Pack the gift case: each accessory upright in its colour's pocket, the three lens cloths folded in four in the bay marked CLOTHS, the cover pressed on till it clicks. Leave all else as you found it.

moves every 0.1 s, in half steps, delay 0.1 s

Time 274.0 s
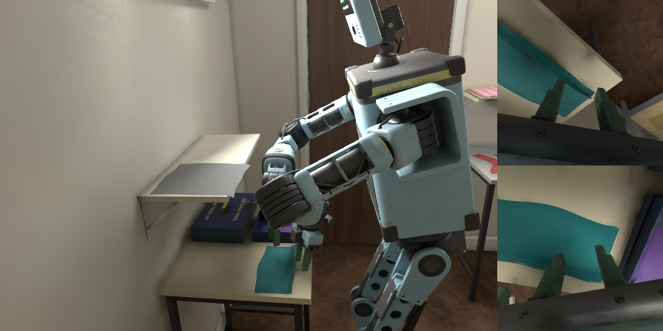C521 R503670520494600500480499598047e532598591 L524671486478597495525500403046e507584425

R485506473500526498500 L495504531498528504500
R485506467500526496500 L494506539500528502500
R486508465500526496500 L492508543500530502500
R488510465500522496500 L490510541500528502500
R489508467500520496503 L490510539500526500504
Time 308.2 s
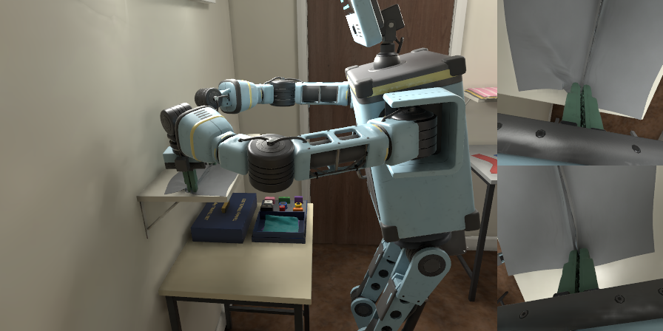C521 R458602539496599486401499517002e523555590 L448603487502599514598501482002e503563427

R502478500503500506500 L502476500501498508500
R504468500503500510500 L504468500501500510500
R504464502503502512500 L504464500501498510500
R504458502501502512500 L504458500501498512500
R506454499501502512500 L506454497503498512500
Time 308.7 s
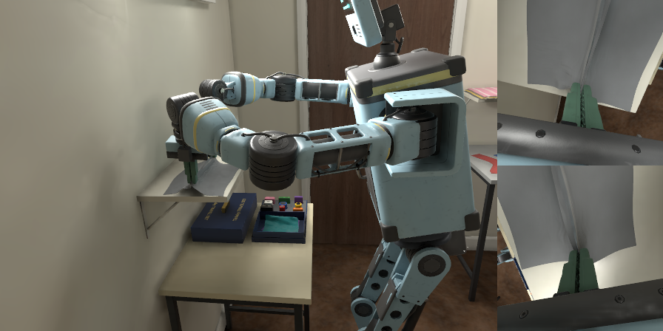C521 R458594539488599488402490517002e524551593 L449595487493599515598509484002e504561424

R506452499503502512500 L506452497503498512500
R506454497503502510500 L506452497501498510500
R506452499501502508500 L506452497501500510500
R506452499501502508500 L506452499501500508500
R506452499503500508500 L508454499501498508500
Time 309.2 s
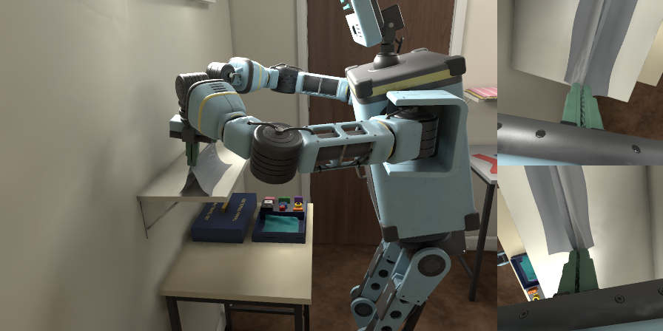C521 R460579538477597489404480519002e526543597 L451580486483597517597520485002e505554420

R510454499503500508500 L510454499501498508500
R518458496501502508500 L518456496503498508500
R528464495501502508500 L529464493501500506500
R544476494e514478523 L545478491500500504500e513486471
R558490492 L557490490
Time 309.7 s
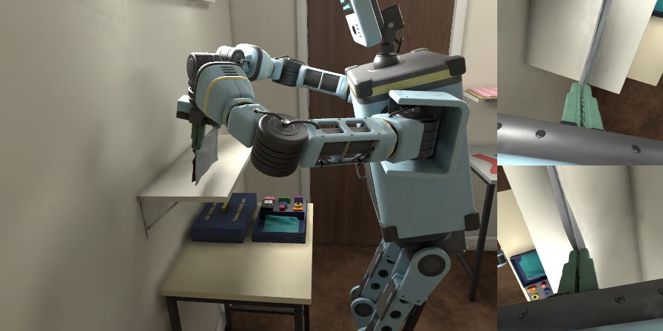C521 R465569537471595491406473520002e528538599 L456570485476595518596526487002e507550417

R571500489 L571498487
R577504488 L579504486
R583504488 L583508486
R587506487 L587508485
R587508485502500496500 L589508483
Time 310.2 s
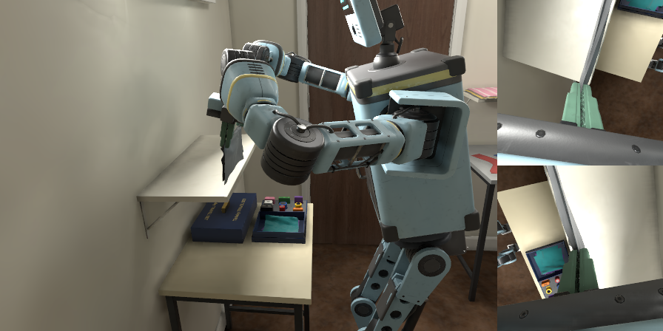C521 R488569534470595491406472520002e533535608 L479570482476595519595527487002e513551405

R585510485 L589510483
R583522488 L585522485
R579534490 L579536488
R567552491e501510510 L567554489498500496500
R554568493e497520506 L553570491
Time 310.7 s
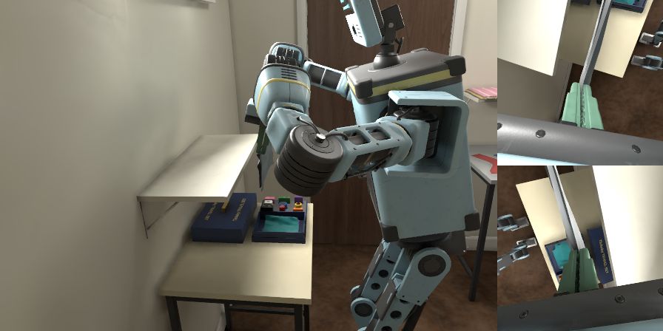C521 R510577531471595491406473520002e534535612 L502578478476595518596526487002e518554397

R534582495e490534503 L536582494
R520588498500500498500e488542503 L522586496
R512592499e488548503 L512590497e514538482
R508590501e490550501 L508590499
R506590501e492550499 L506592499
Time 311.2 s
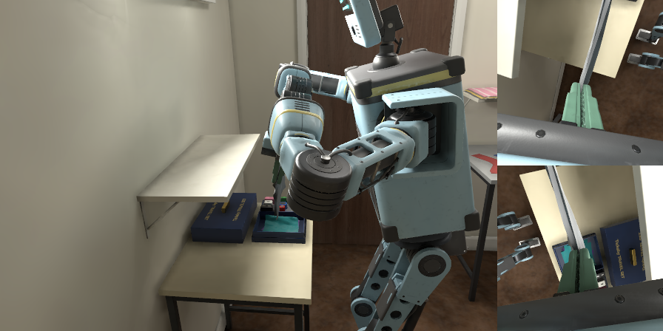C521 R516600530472595491405474520002e532546612 L508601478477596518596525487002e522564392

R504594502e492554499 L504592500
R500594500e492554497 L500592500500500502500
R498592502500500502500 L496592500500500504500
R492592503502500504500 L492592501500498504500
R490592503503500506500 L490592501501498506500
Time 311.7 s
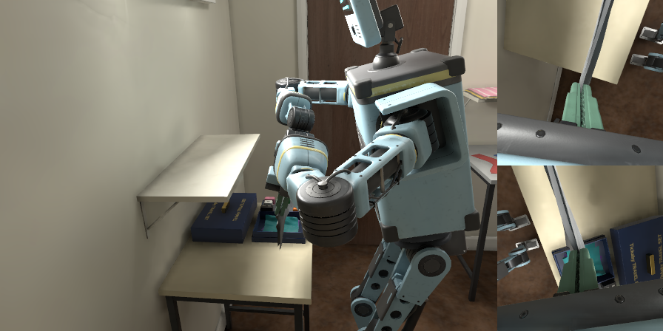C521 R516625530471595491406473520002e530561611 L508626478476595518595527487002e525576391

R486590503503500506500 L486590503501500506500
R480590504501502508500 L480588504501500506500
R473584507501502508500e503546494 L474582505501498508500
R467574507501500508500e503536494 L466574505501498508500
R455554509503500506500 L456556506501500506500
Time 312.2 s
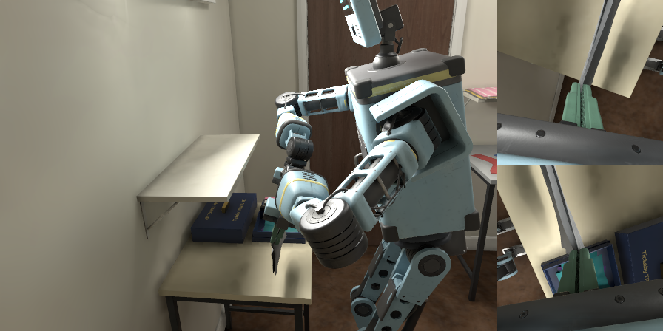C521 R510647532465593492408467520002e531574610 L502648479470593519594533489002e528587393

R447538509503500506500 L449538509501500506500e489508515
R445522512 L447522509
R449512511500500504500 L449512509500500504500
R453508509 L452508507
R455506509500500504500 L454504507
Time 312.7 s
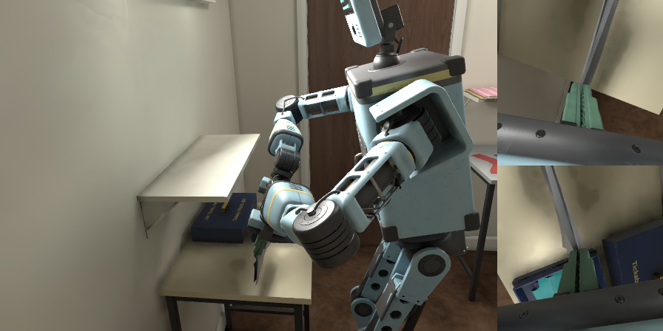C521 R496653534462592493409464520002e531576609 L489654482466592519593536489002e525588397

R459504508 L458504506500498502500
R461504508500502502500 L460504506500498504500
R467504507500502502500 L466504505
R474502505 L474502505500500502500
R482502502 L484502502
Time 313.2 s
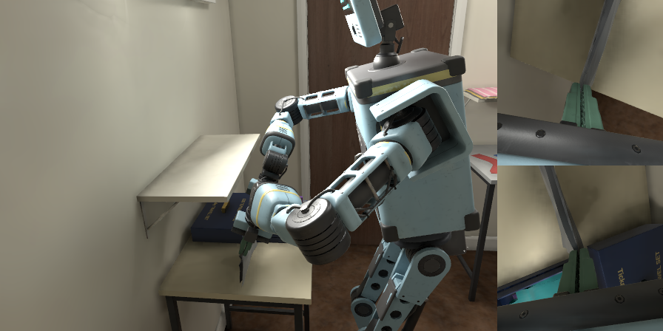C521 R487654536460591493410462521002e530576608 L479655483465591520592538489002e522589400

R490502503502500502500 L490502501
R496500502
hold
hold
hold
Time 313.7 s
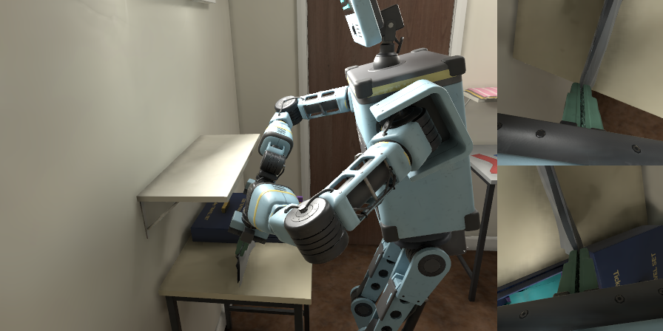C521 R485654536459591494410461520002e530577607 L477655483464591520592538489002e522589401

hold
hold
hold
hold
R500502500 L500502500
R502506500 L500506500
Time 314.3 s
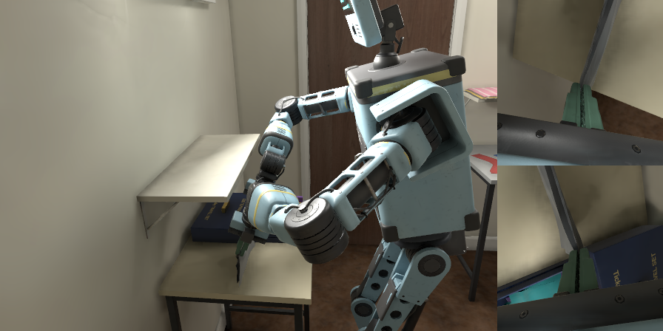C521 R485654536459591494410461520002e530576607 L478655483464591520592538489002e522589401

R502512500e498500498 L502510500
R504516500 L504514498
R508518499 L508520497
R514520499 L512522497
R524518496 L522516496
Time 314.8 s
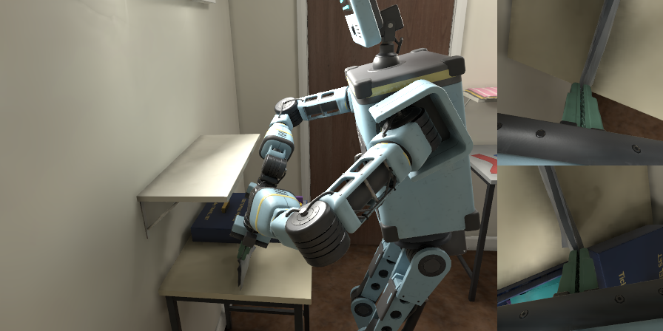C521 R487658536459591494410461520002e530578607 L479659483464591520592538489002e522591401

R532512495 L531510493
R536508494 L537508492
R538508494 L537508492
R538512494 L535512492e511502489
R538516494 L536514494e509502491
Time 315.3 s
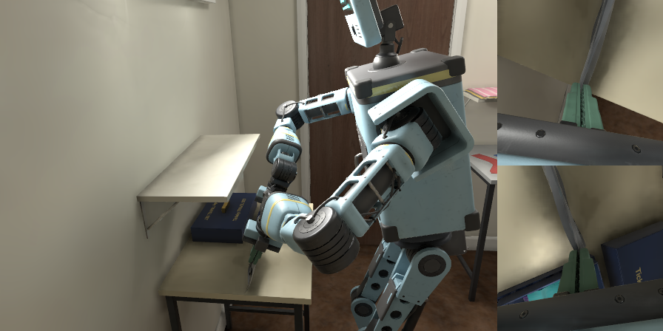C521 R497662534459591494410461520002e531582607 L489662481464591520592538489002e526593398

R534518495500500498500 L534518495
R530522495 L531524493
R530526495500500498500 L527526493500500498500
R528528495 L525528493
R526528495500500498500 L523528494500500498500
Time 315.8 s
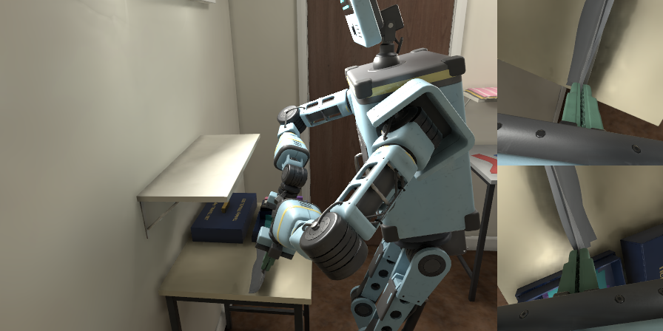C521 R505668532460592493410462521002e533588607 L497669480465592520592537489002e529596396

R526528495500500498500 L528530495
R526528497500500498500e503516494 L526528495498500498500
R526528497500500498500 L526528495
R526528495 L523528494500500498500
R526528495500500498500 L525528493
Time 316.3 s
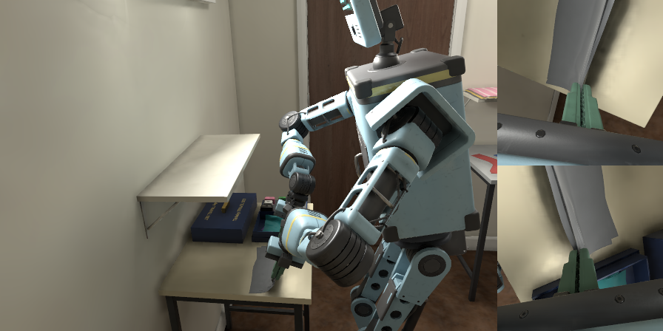C521 R512676531462592493409464520002e535593605 L505677479467593519593535489002e532600396

R522526498 L522524496500500498500
R520524498500498498500 L520522496
R516518498 L516518496
R514514499500500498500 L514516497
R508508499 L508510497500500498500
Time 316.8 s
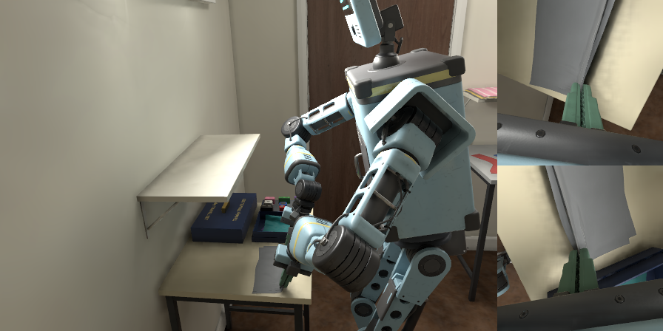C521 R517682530463593492408466520002e536597604 L509682478468593519593534489002e534602396

R504504500 L504506498
R502502500
hold
hold
R500500502500500500513 L500500500498500500512
hold
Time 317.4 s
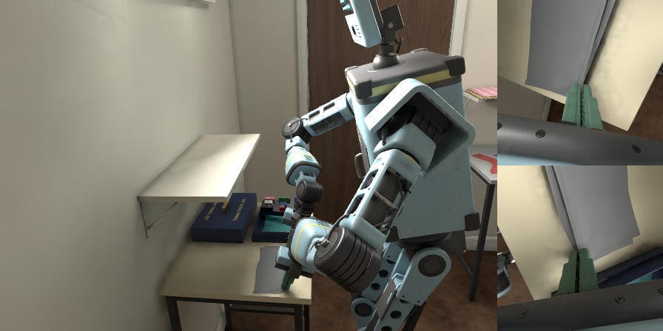C521 R518682530464593492408466520002e537598604 L510683478469593519594533489002e535603396

L500498500
hold
hold
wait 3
R500498500
R502498498500500498500 L502500500
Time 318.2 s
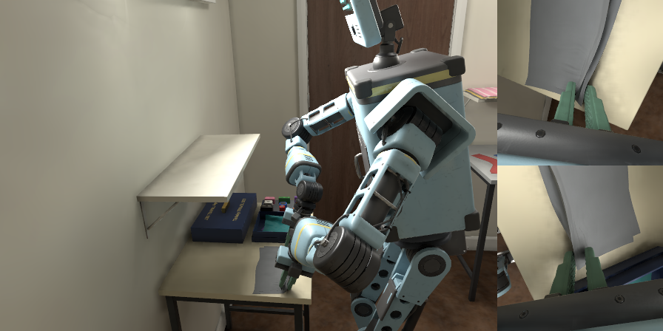C521 R518682531464593492408466520015e537598604 L510683478469593519594533488014e535603396

R504498498500500496500 L504498500500502496500
R508498499499500494500 L508498497499502494500
R510498499499498492500 L510498497499502492500
R510498499499498490500 L512498499499500490500
R510498497497498490500 L510498499499500490500
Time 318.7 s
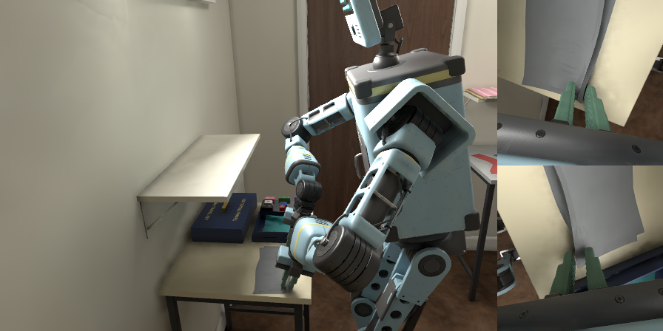C521 R520682530468594492407470520015e536597604 L512683477473595519595529487014e534602396

R514496497497500488500 L514496499497502488500
R514492499499500486504 L516492496496506484505e486484501
R504478498499506486500 L516480498496512484500e482476502
R494464497499514486505 L512470499494518484507
R486458497499520488500e486474499 L512464501492524485500
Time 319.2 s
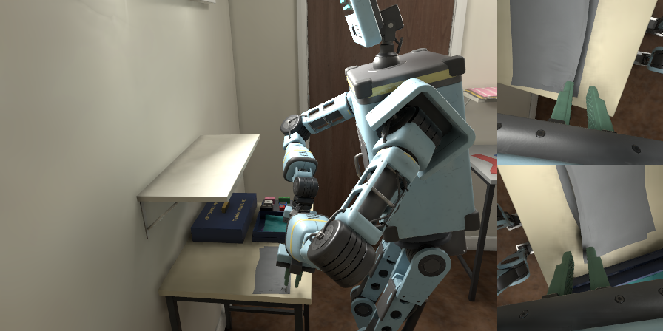C521 R522678529480597490404483523024e535593605 L516679477487598517597516480024e531597396

R483460496499524490500e488478497 L510464503491528487500
R481470494499528492500e491488493 L509472505491528493500
R479484494501530494505 L507484505490528497505
R481496494501530494500 L509496505490528501500
R481498492500528496500 L505496508490528503500
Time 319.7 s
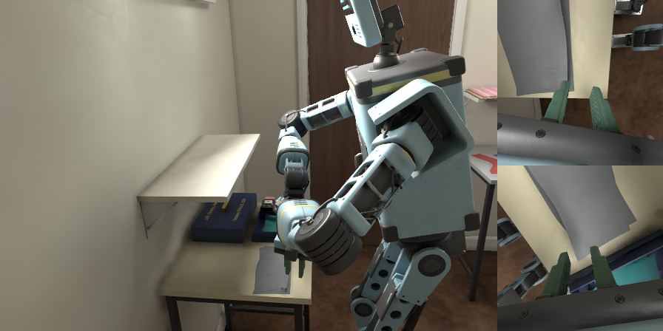C521 R517670528486599494412490546029e533591603 L518672478498600510589506455029e525593400

R481498492500528496500 L505498508490528503500
R481500494500530496505 L505500510490528503504
R481500494500530496500 L505498510490528505500
R481500492500530498500 L505498510491528507500
R481500492500530498500 L505498508491528507500
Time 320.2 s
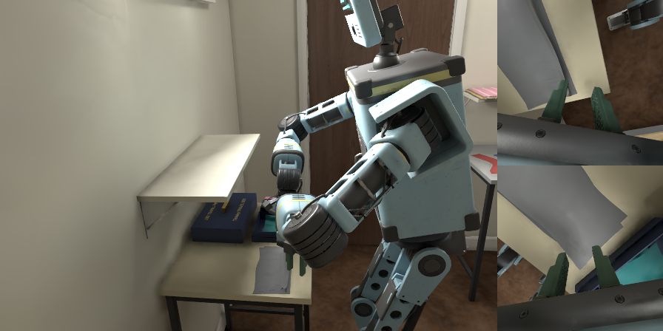C521 R512670526489599497426494567034e533593600 L520672480496600502575504434033e521594405

R481500492500530496504 L503498508493528507505
R481498492500530496500 L503498510493528507500
R481498492498530496500 L503498510493528507500
R481500492498530498500 L505498510493528507500
R483500492500528498504 L505498510493526507504
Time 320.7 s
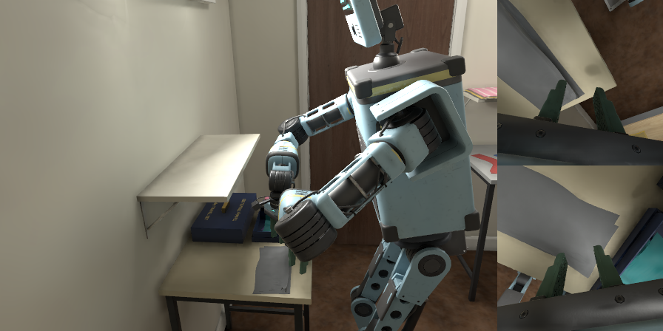C521 R507670524491600499448496586038e532595596 L521671482490599497554503416038e517594411

R483500492498528496500 L505498510493526509500e484494526
R481500492498530496500 L503498510495528509500
R481500490498530498500 L501500512495528509500
R480500486498530498504 L500500516495528509504
R482502482500528496500 L498502524497530506500
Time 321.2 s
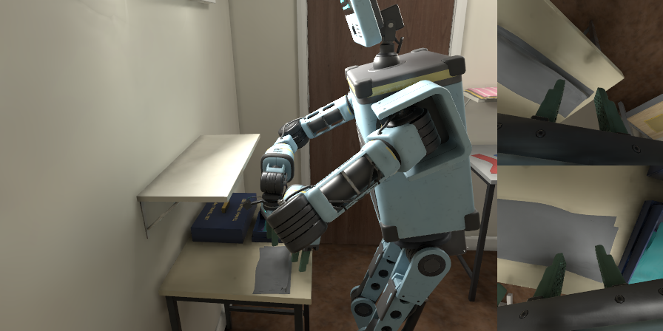C521 R502670521494600499474499597042e532597592 L522671485481598495531501405042e514593417

R481504476500526496500 L495504531498530504500
R483508468500526498500 L492506539498530504500
R484508463500524498500 L488508543500528502500
R484508465500522496500 L488510541500528500500
R487508469500522496504 L490508537500526500503
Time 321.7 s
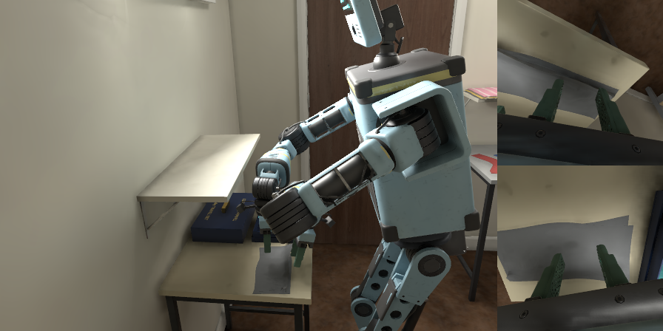C521 R497672513497600500502500600046e531600579 L519673496475597500500500400046e510593427

R489510471500518498500 L491510535500522500500
R490514477500514498500 L493514529500516500500
R492522485500510498500 L494520517500510500500
R497526492 L495526509500506498500
R500522496 L496522504
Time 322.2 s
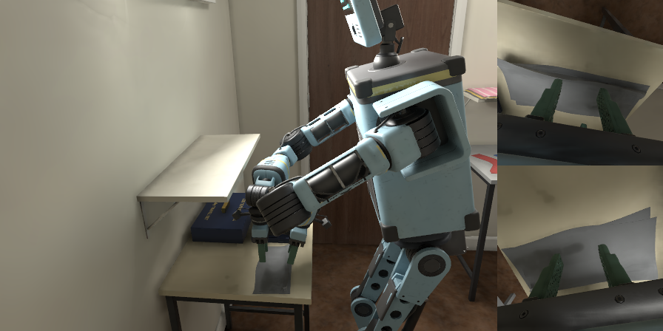C521 R495675507500600500516500599050e532602572 L517676503475597503484499401049e509593433

R498514500 L498514502
R500506500
L500502500
hold
hold
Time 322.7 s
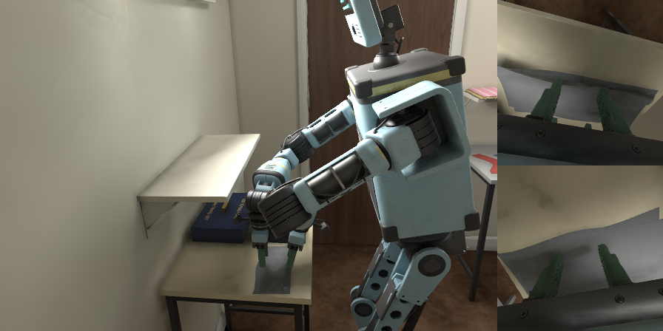C521 R495679507500600500516500599050e533603570 L517679503476597504483500401049e509595433

R498502500500502500500 L500502500
R498506500 L498506500
R498510500 L498508500
R498514500 L498510500
R498516498 L496514500
R498518498 L496516500
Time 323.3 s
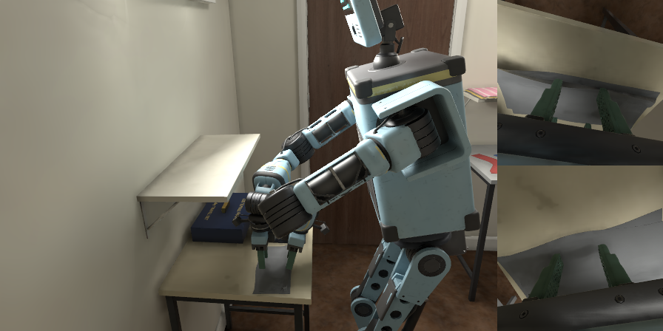C521 R494681507500600500517500599050e534604568 L516682503476597504483499401049e510596434

R498516500 L496516500
R498514500 L498514500
R498512500 L498510500
L500508500
R500504500
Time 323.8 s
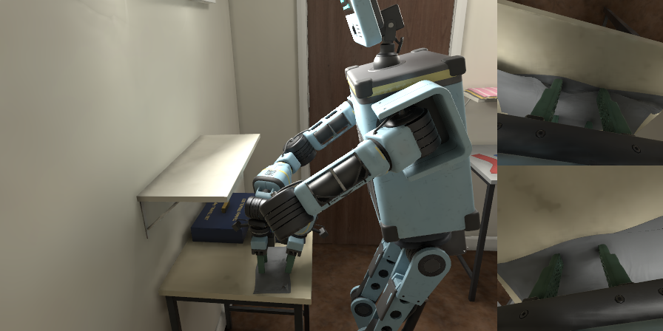C521 R494685506500600500517500599050e534605567 L516685503476597504483500401049e510597434

L500502500
hold
hold
L500504498
L500506498
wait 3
R500504500498500500496 L500506500500502498496
hold
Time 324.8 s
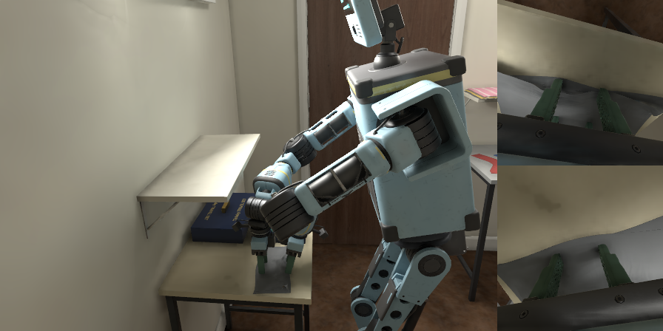C521 R494685506499600500517500599047e534605567 L516685504477597505482501402046e510597434

R500504500500500500497 L500506498498500500497
L500504496498500500490
L500506496498500500500
L498506496498500500510
hold
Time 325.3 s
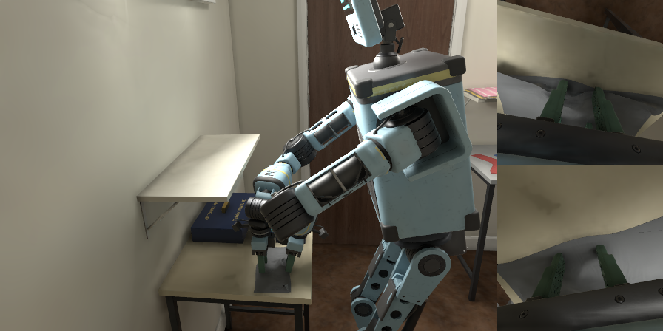C521 R494685506499600501517499599045e534605567 L516685504477597505482501402035e510597434

hold
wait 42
R500504500498500500496 L500506498498500500496
hold
hold
R500504500500500500497 L500506498498500500497
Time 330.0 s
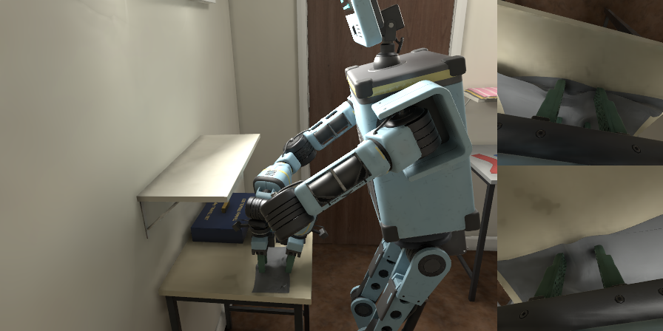C521 R494685506499600500517500599041e534605567 L516685504477597505482500402041e510597434

hold
hold
R500504500500500498496 L500506498498498500496
hold
hold
